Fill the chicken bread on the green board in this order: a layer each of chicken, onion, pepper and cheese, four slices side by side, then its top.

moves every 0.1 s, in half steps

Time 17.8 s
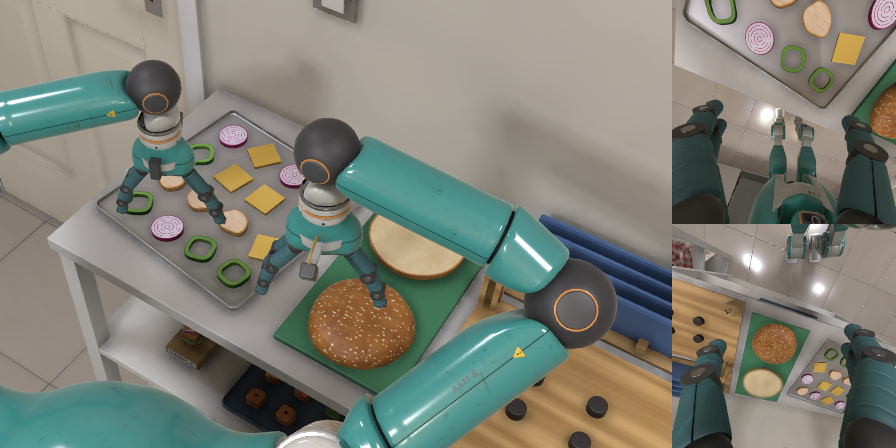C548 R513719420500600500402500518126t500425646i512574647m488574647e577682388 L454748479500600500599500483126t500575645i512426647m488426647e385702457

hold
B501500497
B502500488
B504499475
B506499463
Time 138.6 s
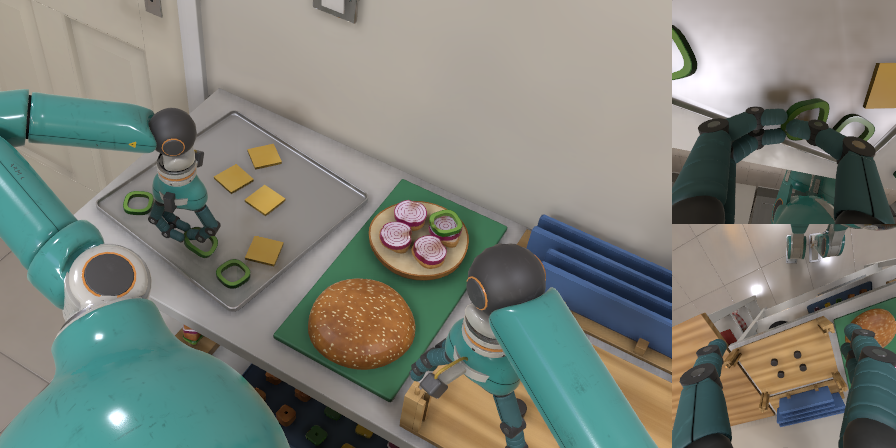C548 R555719377500600500437500578126t500425646i512574647m488574647e583682312 L456782494501600500595499468000t500511630i512495631m488495631e386705474

hold
L502486500
L506470501
L516452500
L532442497
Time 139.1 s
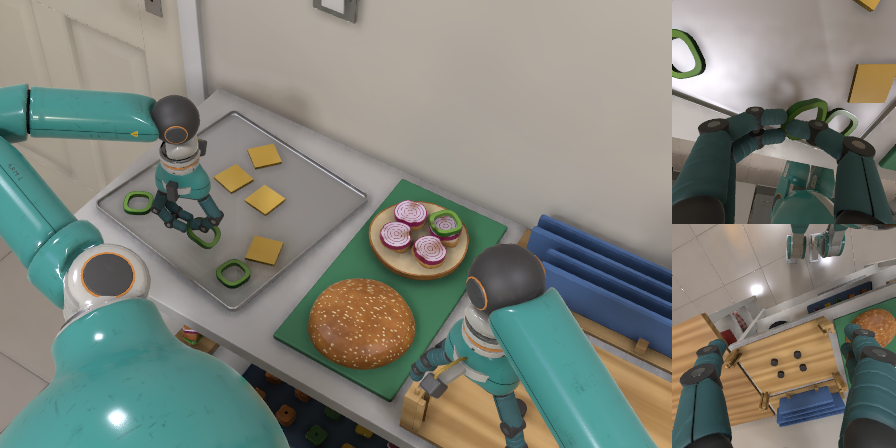C548 R555719377500600500437500578126t500425646i512574647m488574647e583682312 L458774494501600500595499468000t500511630i512495631m488495631e387705474

L560446494
L585456495
L601474495
L609492491
L611500491
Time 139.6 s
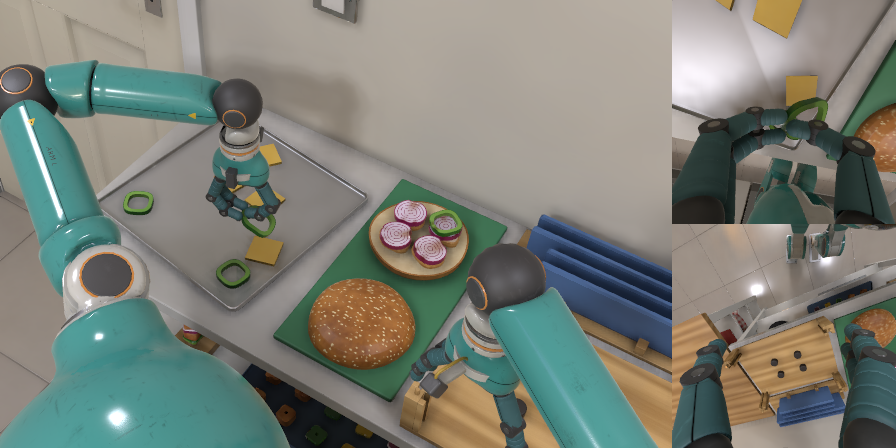C548 R555719377500600500437500578126t500425646i512574647m488574647e583682312 L483766492500600500595500468000t500511630i512495631m488495631e406705490

L611502491e609502547
L609500491
L609500491
L609500491
L609500493
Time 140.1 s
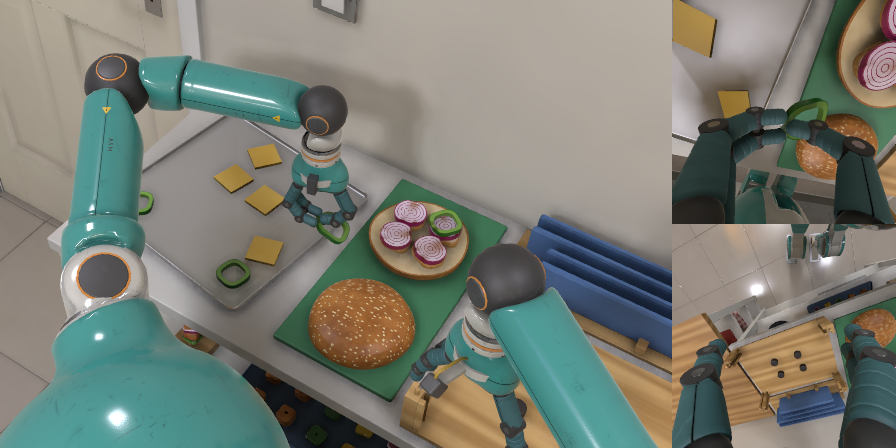C548 R555719377500600500437500578126t500425646i512574647m488574647e583682312 L514766491500600500595500468000t500511630i512495631m488495631e437707500

L609500493
L607500492e601500491
L607500492
L605502492
L595508493
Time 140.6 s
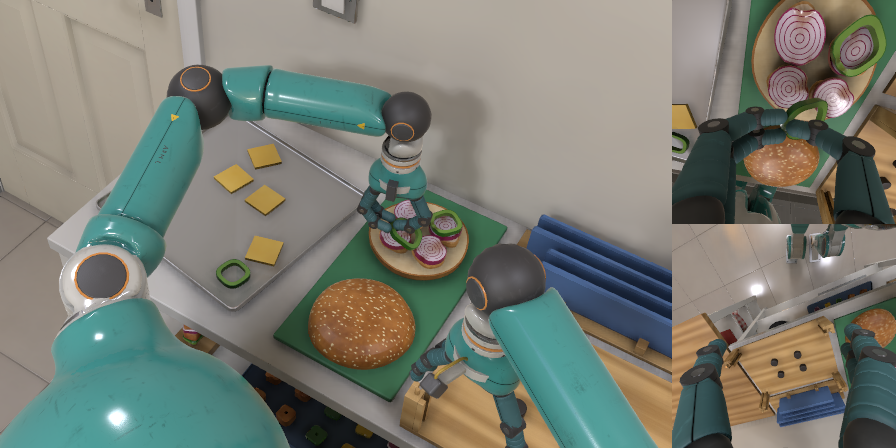C548 R555719377500600500437500578126t500425646i512574647m488574647e583682312 L543767489500600499595500468000t500511630i512495631m488495631e467708497

L574514493
L543526498
L513534501
L498532502
L495528503500500498500
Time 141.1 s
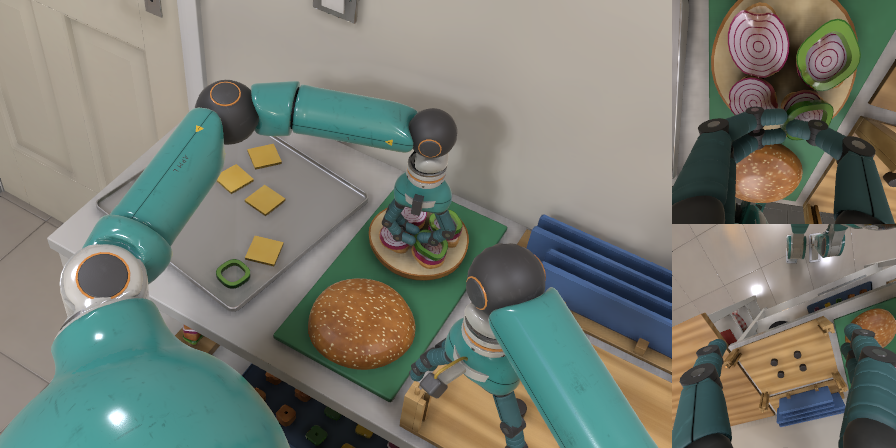C548 R555719377500600500437500578126t500425646i512574647m488574647e583682312 L551774489500600500595500468000t500511630i512495631m488495631e477712494

L496518501
L500510500
L500506500
hold
hold
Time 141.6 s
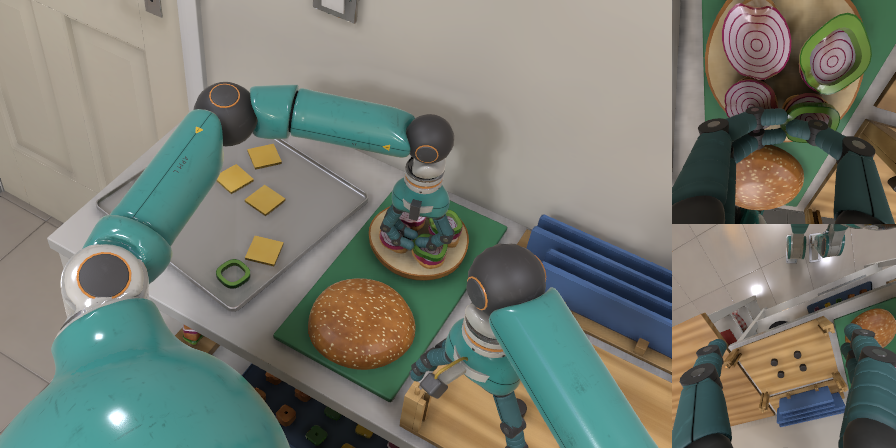C548 R555719377500600500437500578126t500425646i512574647m488574647e583682312 L550776489501600500595499468000t500511630i512495631m488495631e476714495

hold
L500498500t500499499i500501499m500500499
L500496500t500502499i500495499m500495499
L500496500t500507499i500489499m500489499
L500496500t500508500i500488500m500488500
L500492500t500506500i500491500m500491500
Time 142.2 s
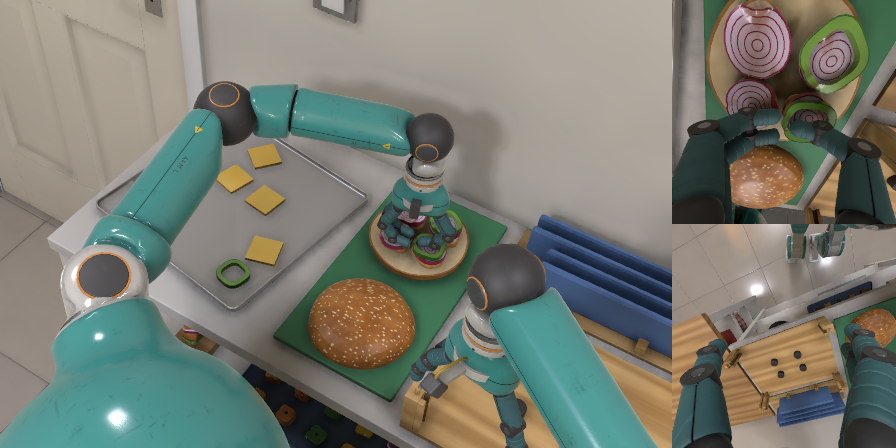C548 R555719377500600500437500578126t500425646i512574647m488574647e583682312 L550775489501600500595499468013t500516630i512487630m488487630e476714495

L500488500
L500484500
L500480500
L500476500
L496474501
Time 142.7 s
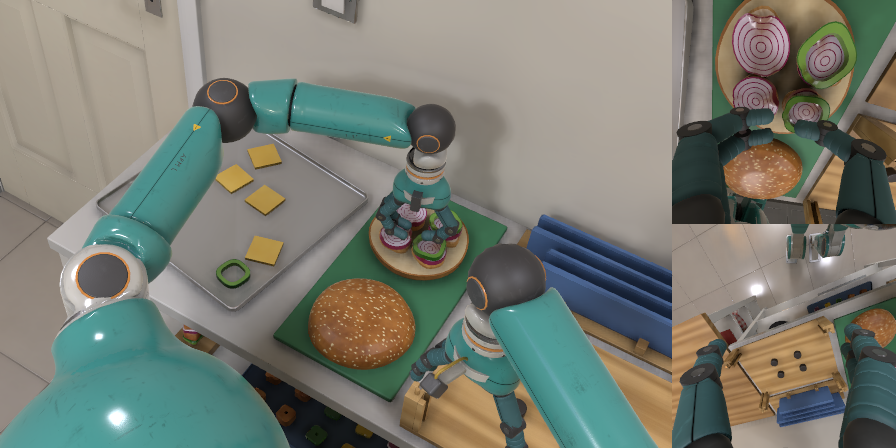C548 R555719377500600500437500578126t500425646i512574647m488574647e583682312 L550771489501600500595499468020t500519630i512482631m488482631e476712494

L477476499500504500500
L454482498500508500500
L430490498500510500500
L415496497500512500500e419484521
L411500496500512500500
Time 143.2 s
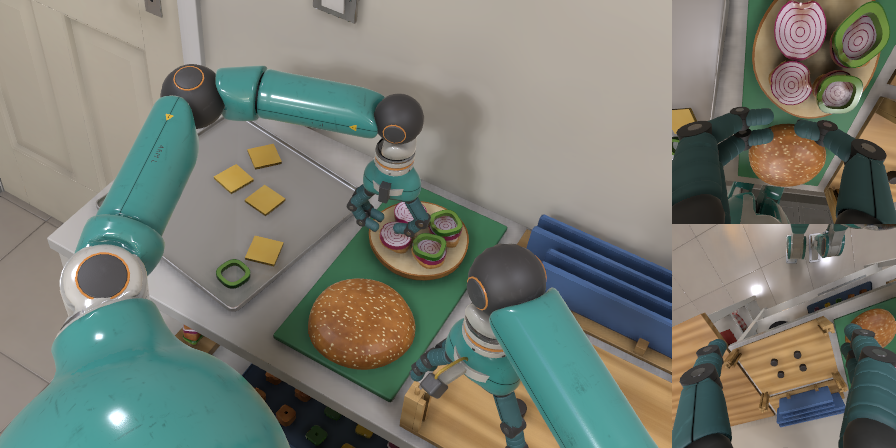C548 R555719377500600500437500578126t500425646i512574647m488574647e583682312 L536767489501600500592499461020t500519630i512482631m488482631e462708498

L411500496500512502500
L409500496500514502500
L409500496498514500500
L409500496498514500500
L409500496498514502500
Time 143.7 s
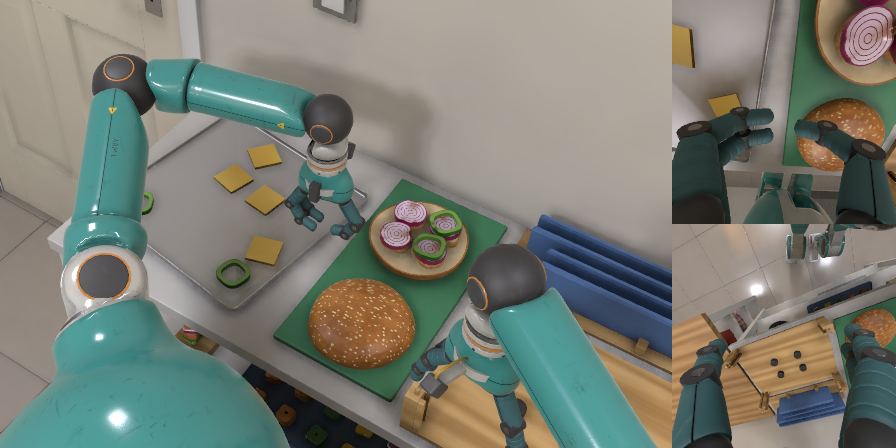C548 R555719377500600500437500578126t500425646i512574647m488574647e583682312 L511767487502600500586499450020t500519630i512482631m488482631e437707500

L411500496500512502500
L411504496500512502500
L411512496498514500500
L413520497498514500500
L417530496500512502500
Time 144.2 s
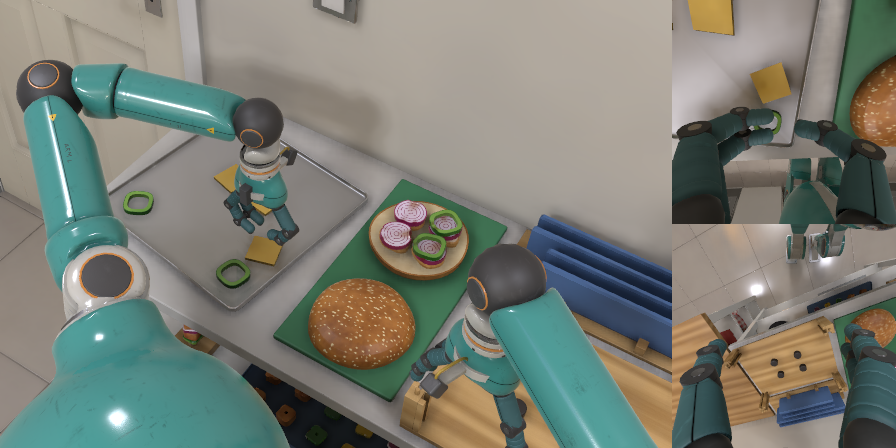C548 R555719377500600500437500578126t500425646i512574647m488574647e583682312 L486769485501600499579499439020t500519630i512482631m488482631e412706493

L423540497500512502500
L442546499500514500500
L465544498500514500500
L483534498500512500500
L494524501500508500500
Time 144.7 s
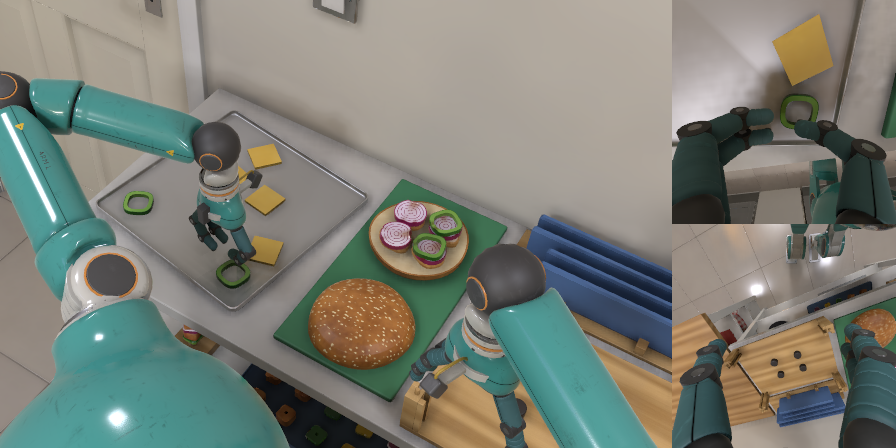C548 R555719377500600500437500578126t500425646i512574647m488574647e583682312 L473780484501600500571499430020t500519630i512482631m488482631e400706486

L498512500
L500504500
hold
hold
L498510498
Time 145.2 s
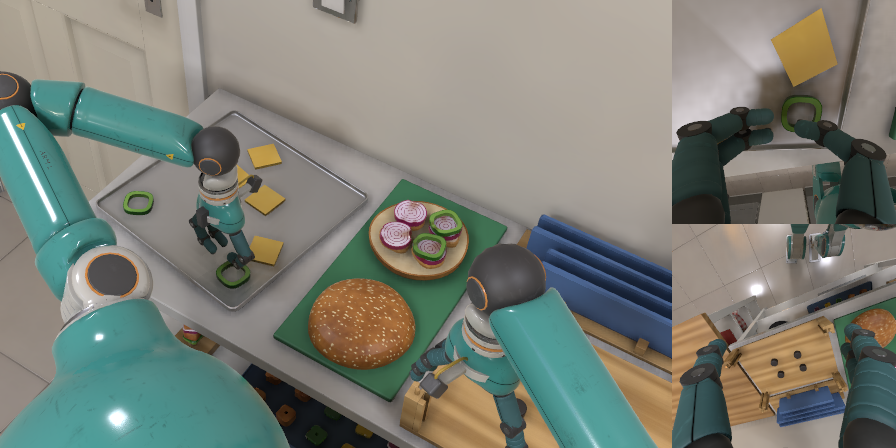C548 R555719377500600500437500578126t500425646i512574647m488574647e583682312 L473782484501600500570499429020t500519630i512482631m488482631e400706486

L495522497500502500500
L495530497
L497532497500502500500
L498526498
L498516500
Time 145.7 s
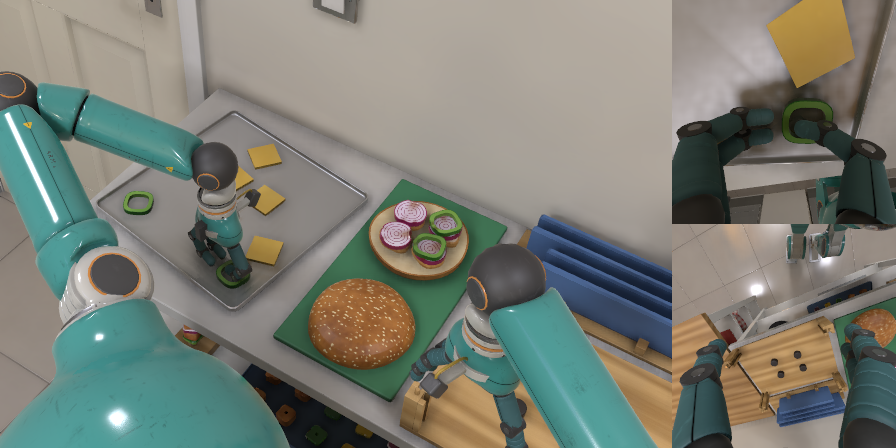C548 R555719377500600500437500578126t500425646i512574647m488574647e583682312 L472789483501600500569499428020t500519630i512482631m488482631e401706487

L500508500
hold
hold
Lt500495500i500504500m500504500
L500500500t500494500i500505500m500505500
Li500505500
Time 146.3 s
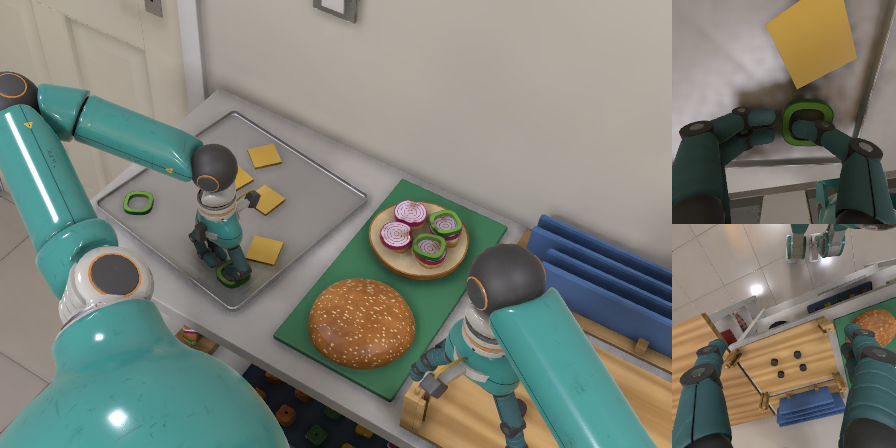C548 R555719377500600500437500578126t500425646i512574647m488574647e583682312 L472789483501600500569499428016t500517629i512484630m488483630e401707487

Lt500497500i500505500m500505500
Lt500497500i500505500m500505500
Li500505500m500505500
Lt500497500i500505500m500505500
Lt500496500i500505500m500505500
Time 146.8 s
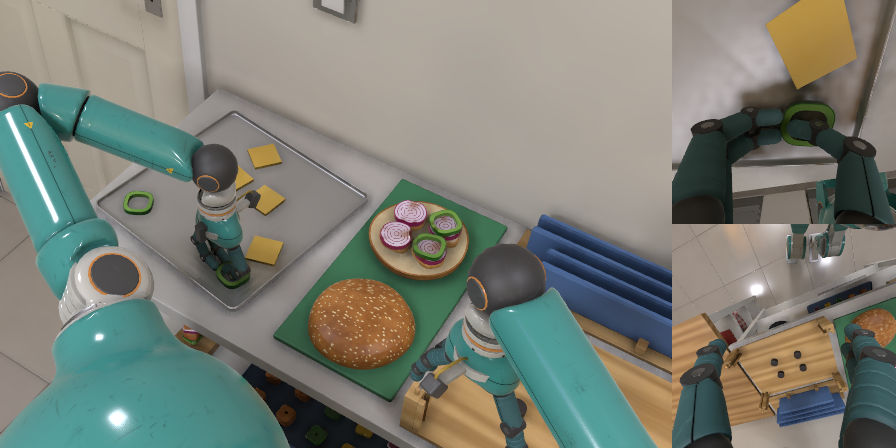C548 R555719377500600500437500578126t500425646i512574647m488574647e583682312 L472789483501600500569499428003t500511630i512491631m488491631e401707487

Lt500496500i500505500m500505500
Lt500495500i500505500m500505500
Lt500500499i500506499m500506499
Lt500499499i500502499m500502499
L500502500t500497498i500502498m500502498
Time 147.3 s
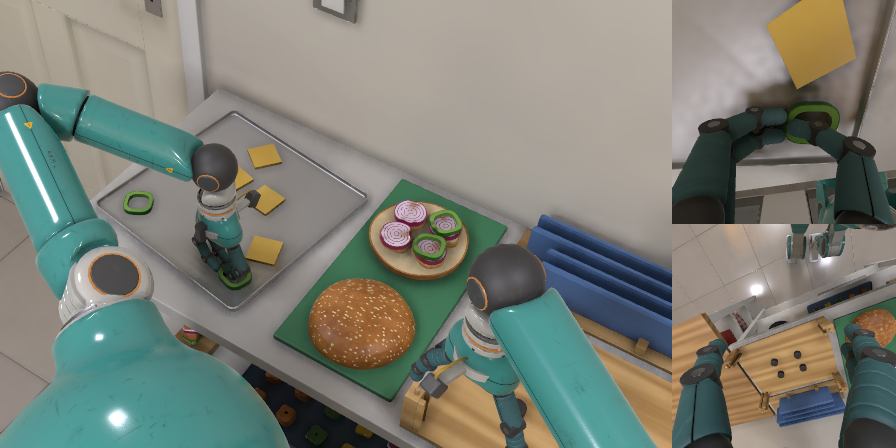C548 R555719377500600500437500578126t500425646i512574647m488574647e583682312 L472789483501600500569499428000t500511631i512495632m488494632e401707487

L500498500t500496498
L500494500
L500490500
L500486500
L500478500
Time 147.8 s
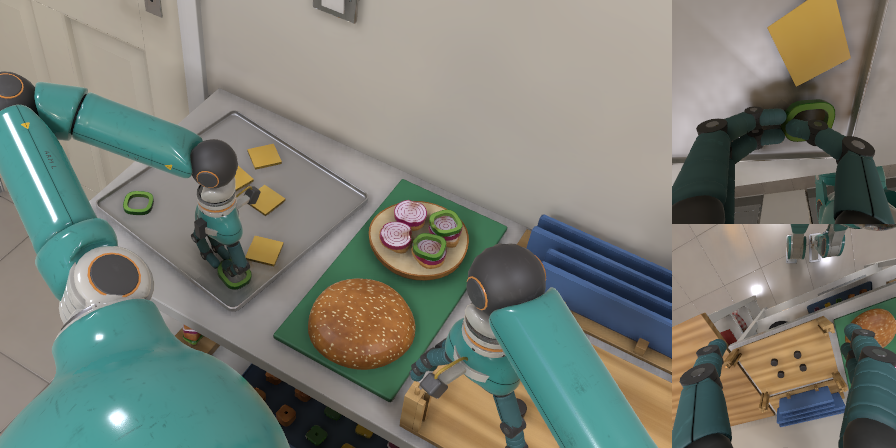C548 R555719377500600500437500578126t500425646i512574647m488574647e583682312 L472786483501600500569499428000t500511630i512494631m488494631e401706487

L500474500
L500476500
L500482500
L500490502
hold
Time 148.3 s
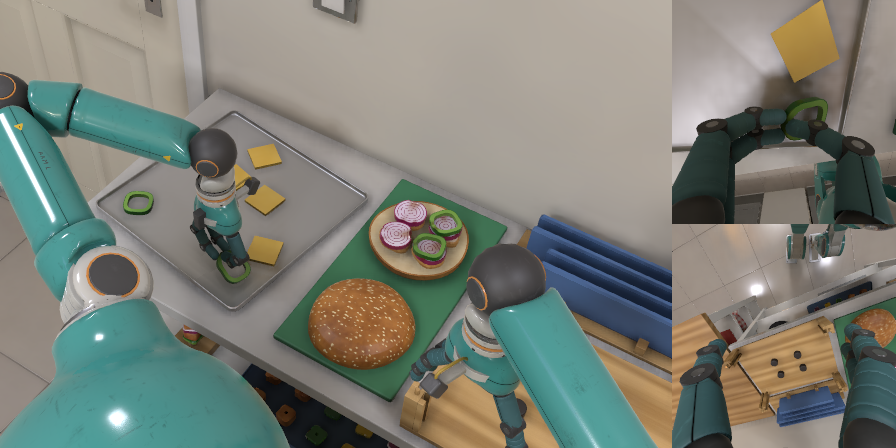C548 R555719377500600500437500578126t500425646i512574647m488574647e583682312 L472782483501600500569499428000t500511630i512494631m488494631e399705486

L500500500
hold
L500498500
L502486500
L504470501
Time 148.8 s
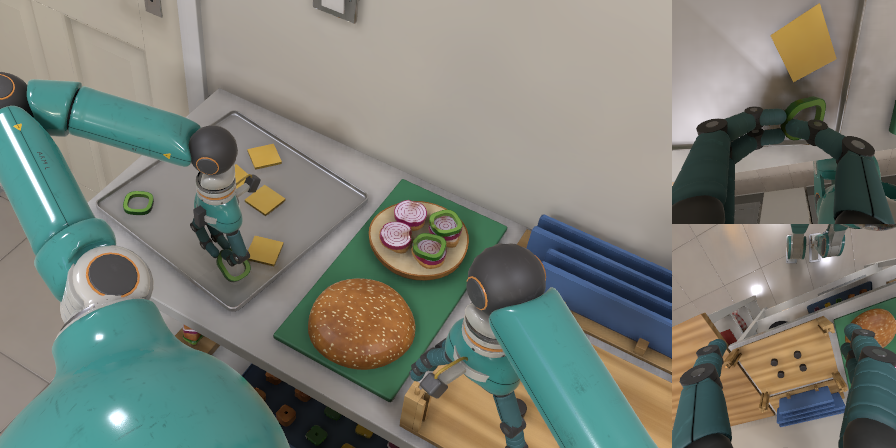C548 R555719377500600500437500578126t500425646i512574647m488574647e583682312 L472779483501600500569499428000t500510630i512494631m488494631e399705485

L515454503
L532444505
L558446511
L580456517e582500543
L595474519
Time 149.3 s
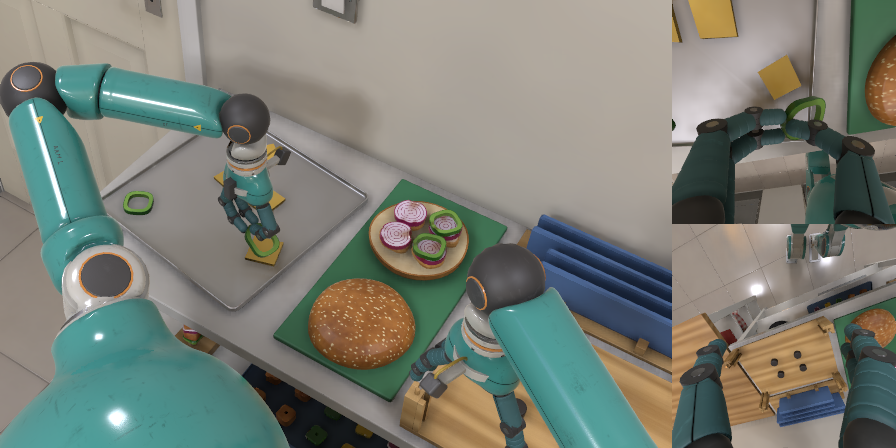C548 R555719377500600500437500578126t500425646i512574647m488574647e583682312 L487766487501600500569499428000t500510630i512494631m488494631e410705492

L601490522
L601502520
L601500520500500500500
L601500520
L601500520
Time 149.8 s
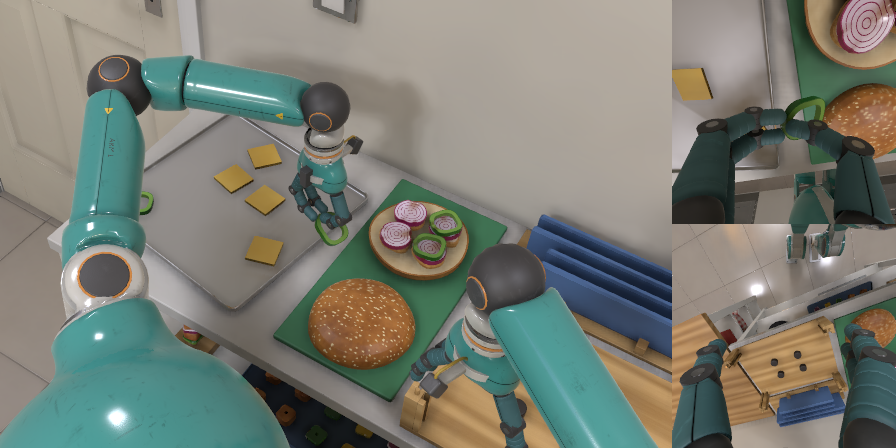C548 R555719377500600500437500578126t500425646i512574647m488574647e583682312 L514766493500600499569499428000t500510630i512494631m488494631e438707500

L601502520e598506500
L599502520e593504493
L588506519
L571516516
L542526513
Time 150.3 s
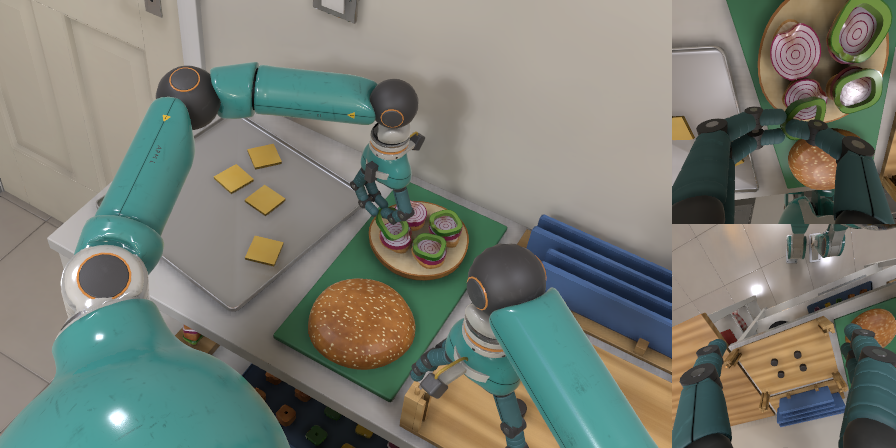C548 R556719377500600500437500578126t500425646i512574647m488574647e583682312 L536768498500600499569500428000t500510630i512494631m488494631e463710499

L515534511
L502532508
L497526505
L498518500
L498512500
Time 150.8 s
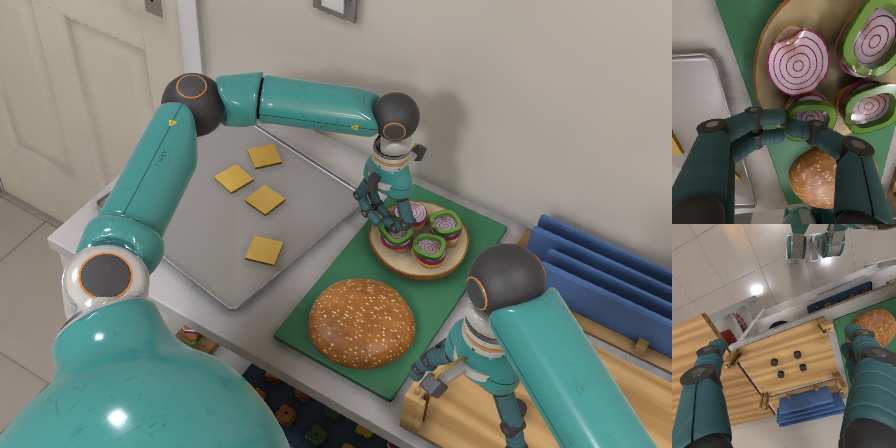C548 R555719377500600500437500578126t500425646i512574647m488574647e583682312 L538776500500600500569500428000t500510630i512494631m488494631e464714499

hold
hold
hold
Lt500499499i500501499m500501499
L500498500t500503499i500496499m500496499
L500496500t500507499i500490499m500490499
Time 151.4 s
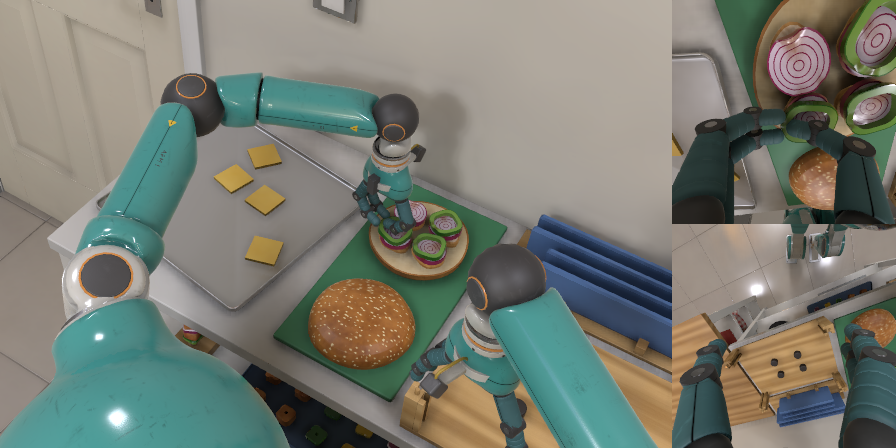C548 R555719377500600500437500578126t500425646i512574647m488574647e583682312 L538776500500600500569500428001t500511630i512493631m488493631e464714499

L500494500t500508500i500489500m500489500
L500492500t500506500
L500488500
L500484500
L500482500
